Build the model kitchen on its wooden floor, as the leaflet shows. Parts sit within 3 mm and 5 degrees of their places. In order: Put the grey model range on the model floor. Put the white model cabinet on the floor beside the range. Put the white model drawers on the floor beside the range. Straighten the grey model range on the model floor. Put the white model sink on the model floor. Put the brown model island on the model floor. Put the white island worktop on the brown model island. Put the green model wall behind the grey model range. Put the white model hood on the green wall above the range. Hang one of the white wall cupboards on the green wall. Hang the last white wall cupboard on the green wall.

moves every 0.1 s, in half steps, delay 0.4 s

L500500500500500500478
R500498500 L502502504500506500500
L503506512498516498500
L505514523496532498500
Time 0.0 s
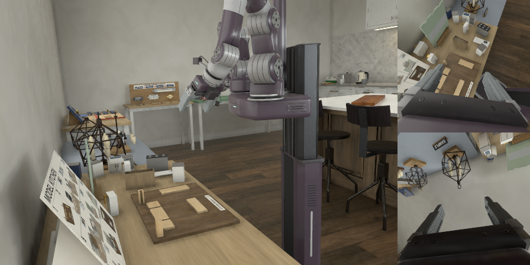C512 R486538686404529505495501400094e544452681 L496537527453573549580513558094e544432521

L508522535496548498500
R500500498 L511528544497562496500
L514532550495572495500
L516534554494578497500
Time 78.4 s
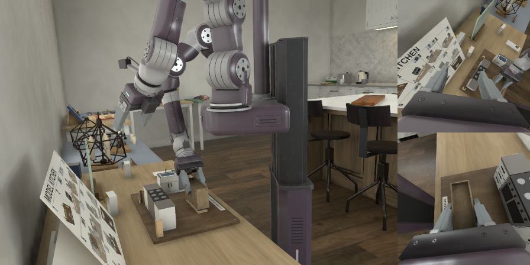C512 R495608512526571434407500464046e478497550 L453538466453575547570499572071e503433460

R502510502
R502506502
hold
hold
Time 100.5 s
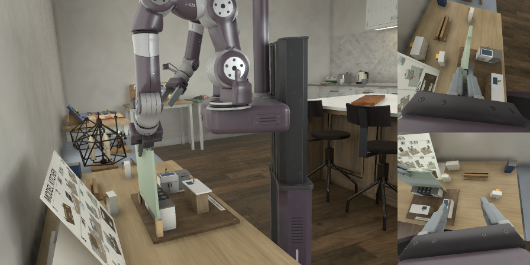C512 R462538595446574460441500581077e515434592 L454567503477573564593499536012e478456468

hold
L502498498
hold
hold
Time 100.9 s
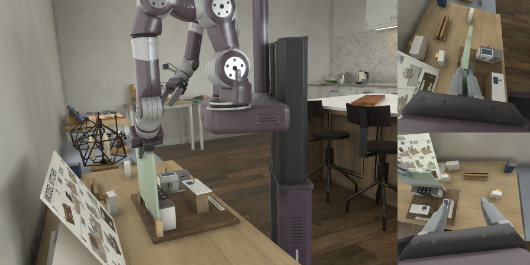C512 R462538595446574460441500581077e515434592 L454569502476572566593499536012e477459466

hold
L502502496500500500500
L503506494502500500500
L505508495502500502500
L505508495502500502500
L505508495504500500500
L503508494
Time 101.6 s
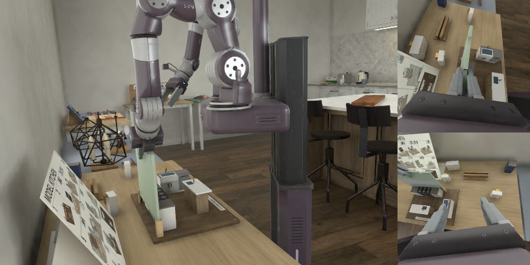C512 R462538595446574460441500581077e515434592 L454569502476571566593498536012e476459466

L502508496
L502510498
L502510500
L502510500
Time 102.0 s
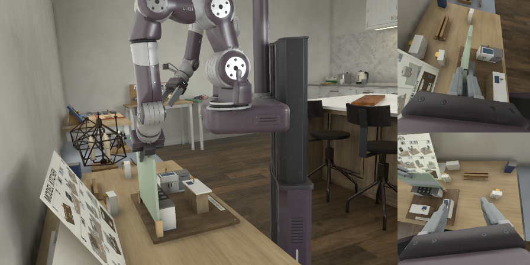C512 R462538595446574460441500581077e515434592 L454571501475570567593499536012e475462463

L502510498
L502510498
L502510498
L502510500
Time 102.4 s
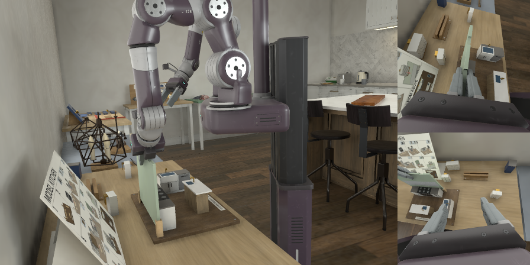C512 R462538595446574460441500581077e515434592 L455574501476569568593498536012e474465462

L502510500
L502506500
L502502498
hold
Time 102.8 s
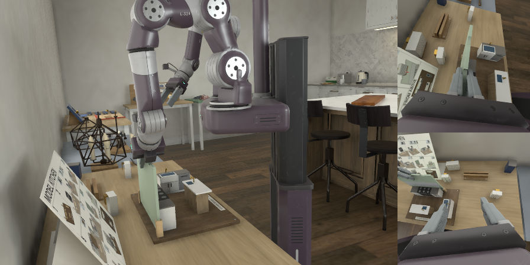C512 R462538595446574460441500581077e515434592 L455576501475569568593498535012e473467462

hold
L500498498
hold
hold
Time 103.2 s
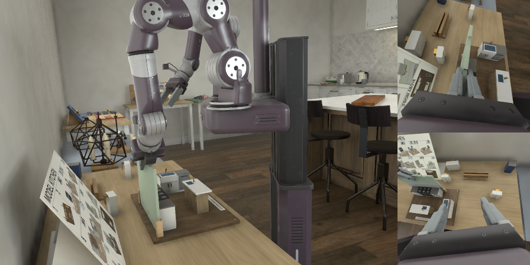C512 R462538595446574460441500581077e515434592 L455578501475569568593499536012e472468462

hold
hold
hold
hold
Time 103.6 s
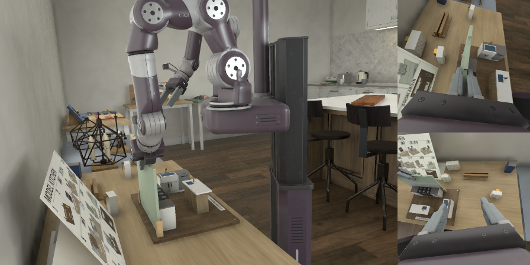C512 R462538595446574460441500581077e515434592 L454577501476569568593498536012e472468462

hold
R502498500500500500495 L502498498500500500515
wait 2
L502494496
L508484487500500502500
L511468477
L514456469
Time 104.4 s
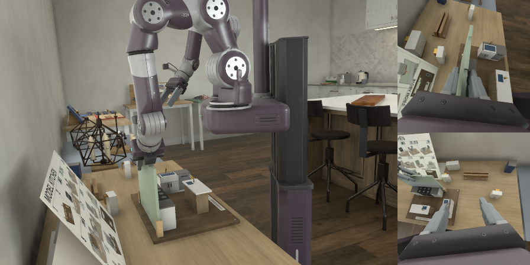C512 R462538595446574460441500581072e515434592 L454577501476569568593498536027e472468462

R497506492500498500500 L515444461500496500500
R488516482500492500500 L514436453500492500500
R474532469502484500500 L505424442498484498500
R457546455502478500500 L495416429496472498500
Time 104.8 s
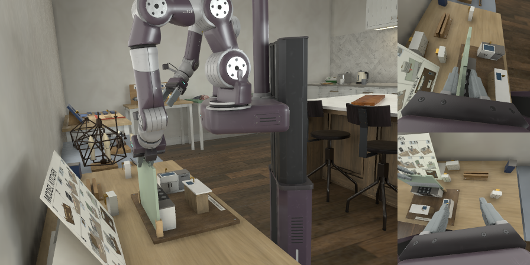C512 R462538595446574460441501581072e515434592 L456573497475569568593499536027e475465460

R445562441500470500500 L487414424496464498500
R436572432500466500500 L485418422496462498500
R430578427500462500500 L488428430497466496500
R429580423502462502500 L491440440497472496500
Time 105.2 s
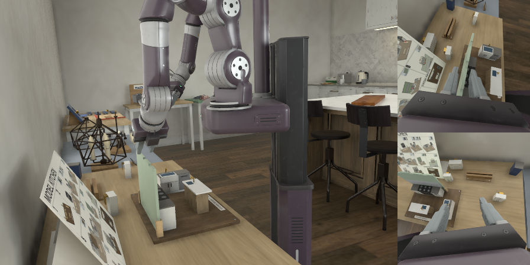C512 R458543590450575456435500576072e510436594 L457559486469570564590499544027e485452456

R429580425502462502500 L493456457496480498500
R429580425502462502500 L496468469498488500500
R429580425500462502500 L498482484500492500500
R429582425500462502500 L499492494
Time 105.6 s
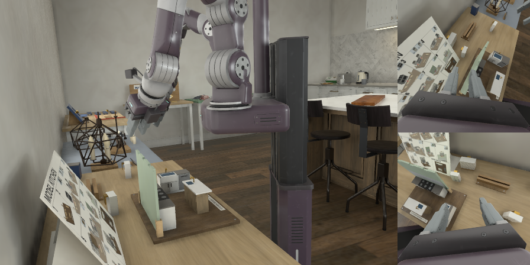C512 R444559575463575445417501556072e491448596 L455543471455573552576499566027e500438458

R430580427502464502500
R430578429502464502500
R439568436502468502500
R450558448500474502500
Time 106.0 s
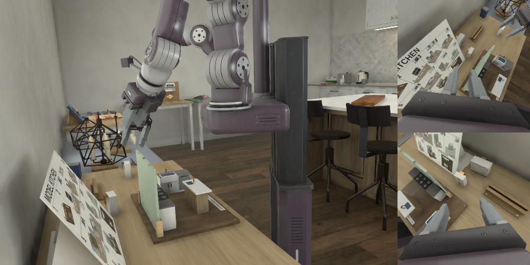C512 R429576559480575437405501531072e470466590 L453537466451574547569500572027e505434461

R462542461500480502500
R473528473500486502500
R484514486
hold
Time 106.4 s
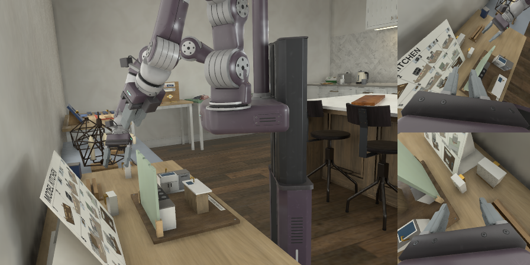C512 R416592545497576435400501506072e456487581 L453537466451574547569500572027e505434462

R500500500500500502500
hold
hold
hold
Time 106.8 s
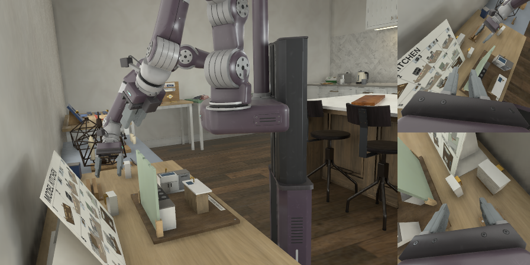C512 R411598540502576435400501498072e452499577 L453537466451574547569500572027e505434461

R502498502
R502498504
hold
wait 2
B502497505
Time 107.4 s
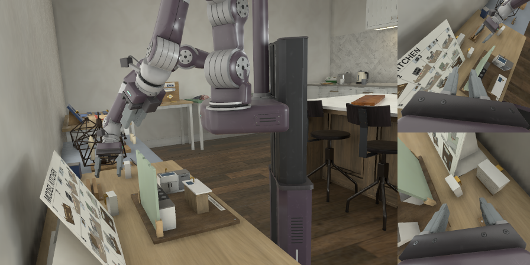C512 R411598540502576435400500497072e452499577 L453537466451574547569500572027e505434461

B507490516
R502498502 B515481532
B523472547
B529464560
B533460568
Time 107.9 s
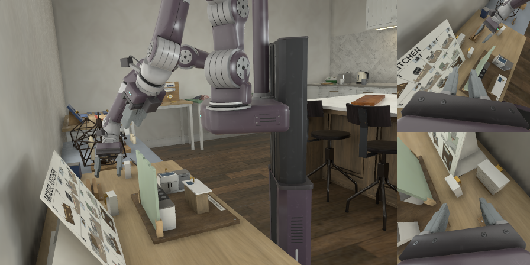C512 R410598539502576435400500497072e452499577 L454537465451573547569500573027e505434462

B535458572
B534458572
B532461567
B528466559
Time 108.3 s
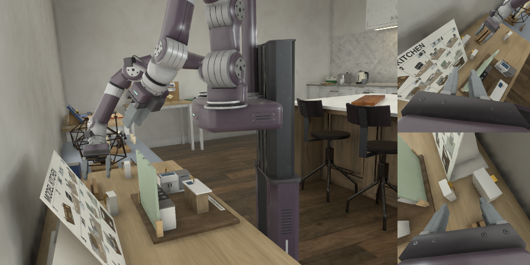C512 R402598534510576435401500485072e438499577 L454537466446573541559500580027e506434469

B522473547
B514481532
B507491515
hold
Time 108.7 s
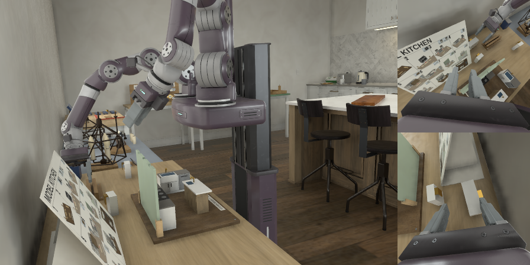C512 R387598523525575439407500462072e416499572 L453537468438574527540500592027e504434481

hold
hold
hold
hold
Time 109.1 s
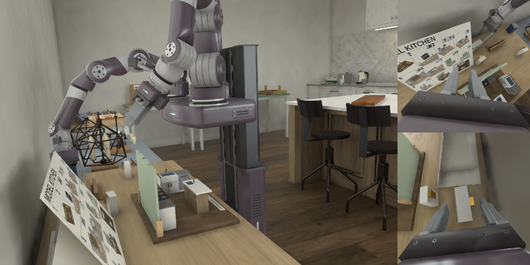C512 R383598518529575441411500455072e406498568 L453537469436574522532500595027e503434486

hold
hold
hold
hold
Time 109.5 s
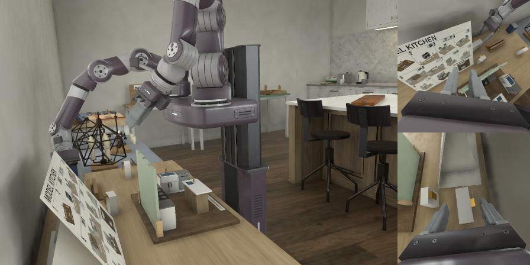C512 R384598517529576441411500455072e406499568 L454537468436574522532500595027e503434486

hold
R503516494
R504532484
R509542479
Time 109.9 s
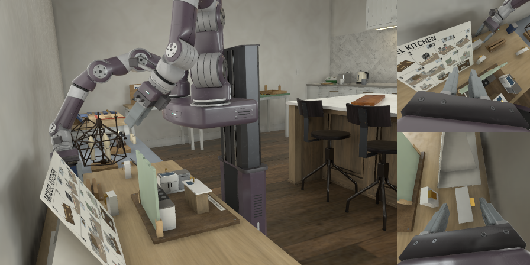C512 R383598517529576441410500455072e406499568 L454537468436574522532500595027e502434486

R511542477
R510534481
R508522487
R505510495
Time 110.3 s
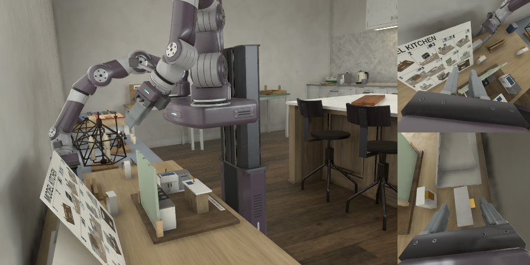C512 R384602515529576441411500455072e406502567 L453537468436574522532500595027e502434486

hold
hold
R500498502500500500469
hold
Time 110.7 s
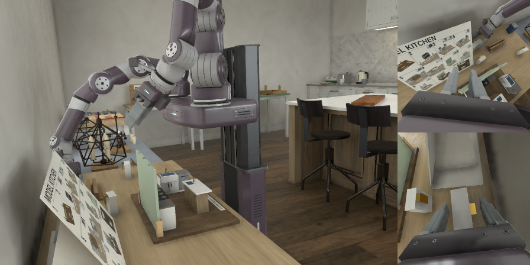C512 R386609511529576442411500455072e407510565 L453537468436574522532500595027e502434486

hold
hold
hold
hold
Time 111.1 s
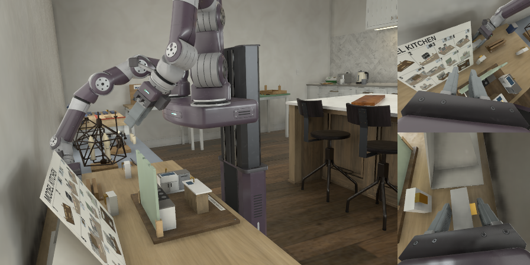C512 R386609511529576442411500455051e407510564 L453537468436574522532500595027e502434486

R504480502
R510462503
R529442508502498502500
R553428512506498503500
R577414513508500503500
R593408513508500503500
R600406506506500501500
